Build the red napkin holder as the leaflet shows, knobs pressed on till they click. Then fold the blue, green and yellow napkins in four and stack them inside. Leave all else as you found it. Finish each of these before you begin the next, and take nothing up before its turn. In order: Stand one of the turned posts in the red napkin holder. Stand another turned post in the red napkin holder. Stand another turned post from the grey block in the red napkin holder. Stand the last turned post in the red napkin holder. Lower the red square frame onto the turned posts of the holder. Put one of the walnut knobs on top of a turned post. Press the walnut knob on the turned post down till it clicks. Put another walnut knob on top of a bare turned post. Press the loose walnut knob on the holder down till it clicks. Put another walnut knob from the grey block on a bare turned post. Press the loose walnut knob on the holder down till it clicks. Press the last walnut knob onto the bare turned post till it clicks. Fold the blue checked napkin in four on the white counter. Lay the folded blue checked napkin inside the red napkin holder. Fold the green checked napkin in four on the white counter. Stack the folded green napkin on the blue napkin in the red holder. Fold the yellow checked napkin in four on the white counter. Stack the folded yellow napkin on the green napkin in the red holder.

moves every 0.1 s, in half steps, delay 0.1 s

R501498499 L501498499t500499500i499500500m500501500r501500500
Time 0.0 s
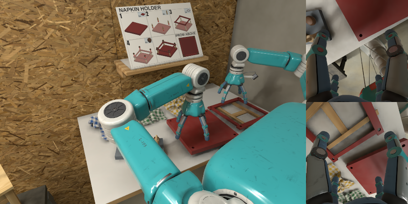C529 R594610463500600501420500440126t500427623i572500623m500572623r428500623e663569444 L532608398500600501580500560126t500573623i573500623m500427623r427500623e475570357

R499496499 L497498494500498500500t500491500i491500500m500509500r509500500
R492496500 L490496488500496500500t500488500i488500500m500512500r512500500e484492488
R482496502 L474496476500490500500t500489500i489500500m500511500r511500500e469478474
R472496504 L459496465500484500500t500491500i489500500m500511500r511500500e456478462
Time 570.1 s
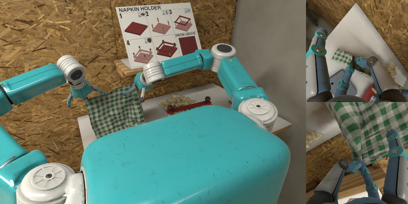C529 R479590461464556575450421535000t500503618i575500622m500509624r424500622e567555441 L424592434490583555462446575000t500501621i576500622m500494623r425500622e383559350

R488528527 L487526526503500503500
R487528526500502503500 L487526523502500504500
R487528526502502504500e489518503 L485526525502498504500
R488528527 L485528525503498503500
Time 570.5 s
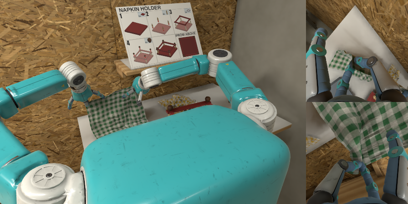C529 R475598467464554576453419535000t500503618i575500622m500509624r424500622e565561443 L421599441488582556463444574000t500501621i576500622m500494623r425500622e384563354

R488528527500502503500 L485528525503500503500
R488528527499502501500 L487528526
R488528527497502500500 L487526526
R487528529496500499500 L487526526
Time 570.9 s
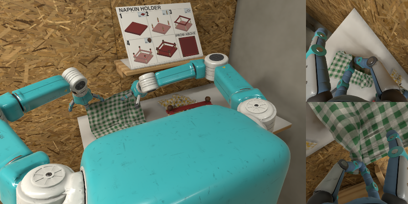C529 R473604473464554576454419536000t500503618i575500622m500509624r424500622e563565443 L418605446487581557464443574000t500501621i576500622m500494623r425500622e385566356

R487528529494500497500 L487526526
R487526529494500497500 L487526526
R487526529494500497500 L487526526
R488526527494500497500 L487524526
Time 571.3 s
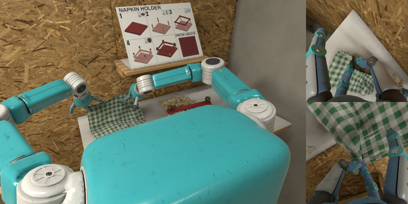C529 R469611480465558573452422540000t500503618i575500622m500509624r424500622e560570444 L414612453487581557464443574000t500501621i576500622m500494623r425500622e387571359

R490526526 L487524526
R488522525497502497500 L487522523
R491516519e486506498 L491516516
R496510510497500500500e493500499 L495508509e504500504
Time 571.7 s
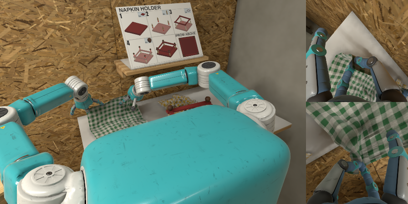C529 R467617485467561572451424542000t500503618i575500622m500509624r424500622e556573443 L412617459487581557464443574000t500501621i576500622m500494623r425500622e389575362

R500502503 L497500503e503494503
L500494500
hold
hold
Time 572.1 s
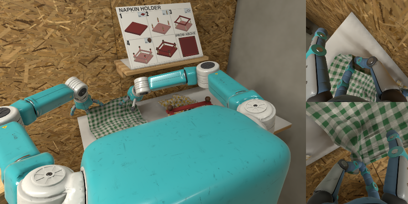C529 R467618486466562571451424543000t500503618i575500622m500509624r424500622e556573443 L412618459487581557464443574000t500501621i576500622m500494623r425500622e389574363

hold
hold
hold
R503496497499500499500 L503496494
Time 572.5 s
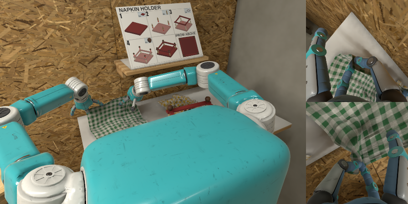C529 R466618486466562571451424543000t500503618i575500622m500509624r424500622e556573443 L412618459487581557464443574000t500501621i576500622m500494623r425500622e389575363

R503496494 L507496487499498499500
R505496488497500497500 L513494477496496496500
R508496483494502497500 L517494470494496495500
R509496481494502497500 L520496467494496495500
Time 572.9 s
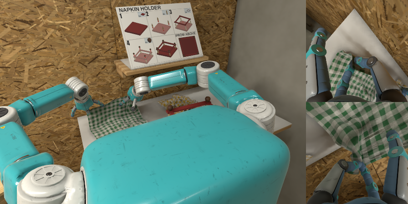C529 R467618484467564569450426545000t500503618i575500622m500509624r424500622e557572443 L414618455488583554461446574000t500501621i576500622m500494623r425500622e388574361

R508496480494500497500 L520498464494496495500
R509498478493500496500 L520498464494496495500
R512502475491500495500 L520500464491496495500
R514504473490500496500 L521502465491496495500
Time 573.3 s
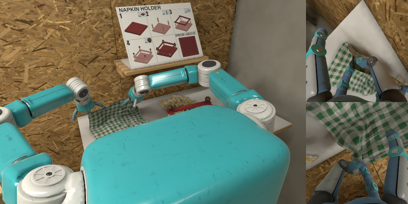C529 R469618479469569566448430549000t500503618i575500622m500509624r424500622e558571443 L418618448490586550456451576000t500501621i576500622m500494623r425500622e386573359

R516506471488500495500 L523504467491496498500
R516508468487500493500 L521508465491496498500
R516508468487500493500 L521510465491496498500
R514512470488500495500 L519514468491496498500
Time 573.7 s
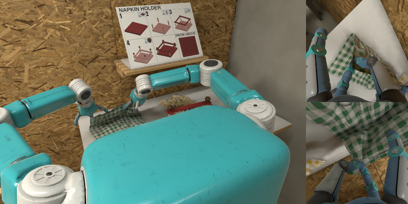C529 R472620473472575560445436554000t500503618i575500622m500509624r424500622e559571444 L422620441490589545453456577000t500501621i576500622m500494623r425500622e386573358

R514518473488500495500 L519516471490498499500
R513522474488500495500 L517520472490498499500
R512522475488500495500 L517524472491496498500
R512524475488500495500 L516526474491496498500
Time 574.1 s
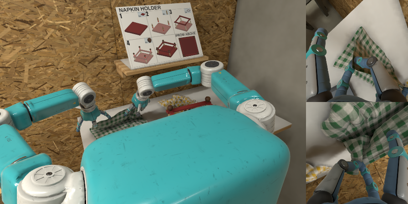C529 R475626467475581552443444560000t500503618i575500622m500509624r424500622e560573444 L426626434490592538451463579000t500501621i576500622m500494623r425500622e386575358

R512524475487500493500e497504500 L516526474491498498500
R512524478490500493500 L516526477491498498500
R510524480490500493500 L515528478490498499500
R510528480488500495500 L513530480492498500500
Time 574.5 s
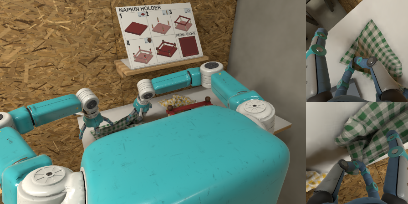C529 R477631463479586546440451564000t500504618i575500622m500509624r424500622e560574444 L429631430491594532449468580000t500501621i576500622m500494623r425500622e386577359

R511526483488500495500 L513530482492498500500
R511524483490500496500 L511530483492498500500
R509520484491500498500 L511528485492498503500e509506511
R507512490493500496500 L508522488494498503500
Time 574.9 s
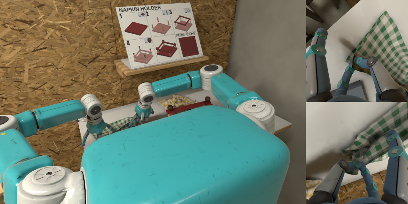C529 R480638459482590538439459568000t500504618i575500622m500509624r424500622e561578444 L432640426490596525448473581000t500501621i576500622m500494623r425500622e387580361

R505506494 L505512494497498503500
L501504496499500501500
hold
hold
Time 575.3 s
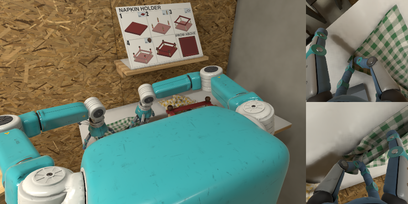C529 R480639458483591537438461568000t500504618i575500622m500509624r424500622e561578444 L432642425488596524448474581000t500501621i576500622m500494623r425500622e388581362

hold
Rt500526472 Lt500469467
Rt500519481i505500498m500461458r496500498 Lt500476477i504500498m500537458r495500497
Rt500498497i512500494m500482485r488500493 Lt500496494i512500494m500516486r488500494
Rt500480504i515500491m500506498r481500487 Lt500514502i516500490m500492499r480500487
Rt500476505i516500488m500512499 Lt500517502m500487500
Rt500475506m500514500r488500491 Lt500518504i508500494m500485501
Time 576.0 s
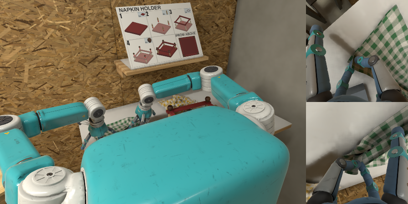C529 R480639458483591537438461568002t500494619i588500616m500509621r412500615e561578444 L432642425488597524448474581001t500507620i588500615m500493621r411500614e388581362

Rt500488503i509500493m500510502 Lt500510502m500490502r494500495
Rt500498501i507500494m500504501r497500498 Lt500502501m500496501r495500495
Rt500503500m500500501 Li503500497m500500501r497500497
Ri501500499 Lt500498500i503500497m500501500r498500498
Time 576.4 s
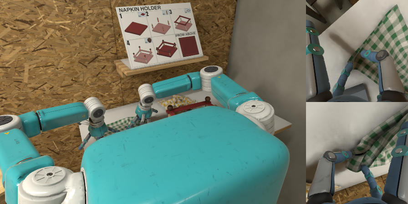C529 R480639458483591537438461568030t500477623i595500610m500521623r404500608e561578444 L432642425488597523448474581025t500520623i592500612m500481623r406500610e388581362

Li503500497
Li502500498r498500498
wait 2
Li502500498r498500498
Lr498500498
Li503500497
Lr496500496
hold
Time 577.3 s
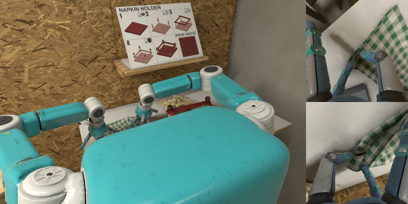C529 R480639458483591537438461568026t500480623i596500609m500520623r404500608e561578444 L432642425488597523448474581023t500518623i590500614m500482623r408500612e388581362

hold
R501494496 L503494497
R501490496499500499500 L503492494
R504482496497500500500 L502486491
R504476493497500500500 L502480491
R505470491496500499500 L501474487
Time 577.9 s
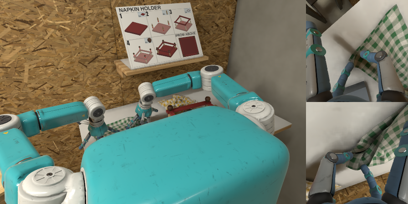C529 R481636457483592535438462569026t500480623i596500609m500520623r404500608e561577444 L433640424488597523448474581023t500518623i590500614m500482623r408500612e388580361

R508466491494500497500 L496468483503500500500
R511460491494500497500e504472498 L491462478504500501500
R512458492494500497500 L485456472506500503500
R512456492494500497500 L480450468507500504500
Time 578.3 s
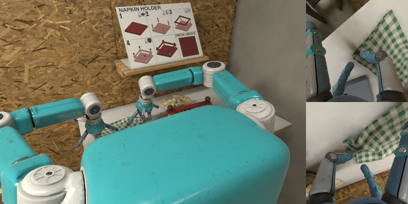C529 R482630456484594532438466570026t500480623i596500609m500520623r404500608e563573444 L431633420488596526448472581023t500518623i590500614m500482623r408500612e385576358

R514458491494500497500 L477452468507500504500
R511460494497500497500 L477450468507500504500
R510470495497500497500 L476452464507500504500
R505478494 L473454464507502504500
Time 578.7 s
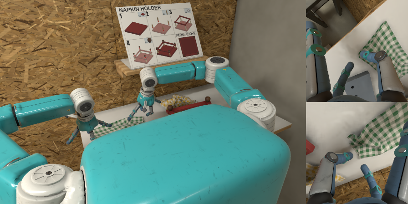C529 R485621454486595528437470571026t500480623i596500609m500520623r404500608e565568444 L426622413485594532449465579022t500518623i590500614m500482623r408500612e379569348

R504484496 L473456464506504505500
R504490498 L475458466506504505500
R504490498 L477462466506502505500
L483472474
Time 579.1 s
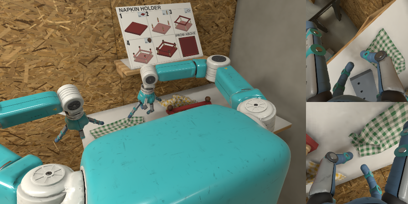C529 R486619454487595528437470572026t500480623i596500609m500520623r404500608e566566444 L420613405482591537452459578022t500518623i590500614m500482623r408500612e375564338

R500494497 L489480485501502501500
L495490493
L498494496
hold
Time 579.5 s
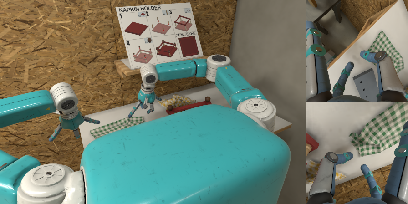C529 R486619454487595528437470572026t500480623i596500609m500520623r404500608e565566444 L418611403482591538453458578022t500518623i590500614m500482623r408500612e374562335

hold
R497498497501496499500t500497500m500503500
R494498497500490497500t500488500m500512500
R487500496501482496500t500486500m500514500
